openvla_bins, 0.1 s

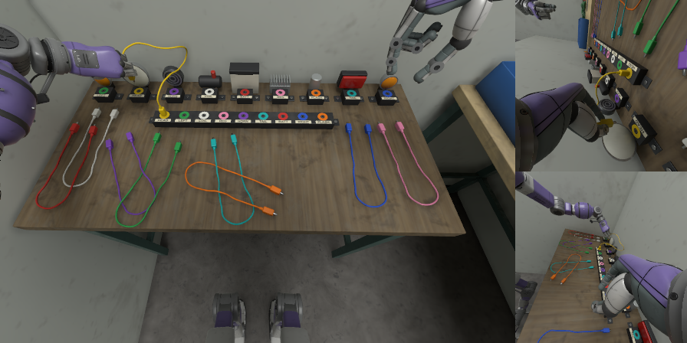R 232 -158 330, -11 66 74, -91 -37 20, 14, tips 15 26 124, 15 67 125, 6 44 74, -10 41 66. L -346 -263 566, 1 -32 95, -100 1 1, 1, tips 15 -36 123, 16 -59 124, 7 -45 64, -10 -42 56. Base. Head 0 62. Camera 482, 0 -47 -88

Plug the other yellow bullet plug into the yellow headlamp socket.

128 128 128 128 128 128 37 128 128 128 128 128 128 128 128 128 128 128 128 126 129 138 128 128 129 0 128 128 128 128 128 128 128 128 128 128 128 128 128 128 128 128 128
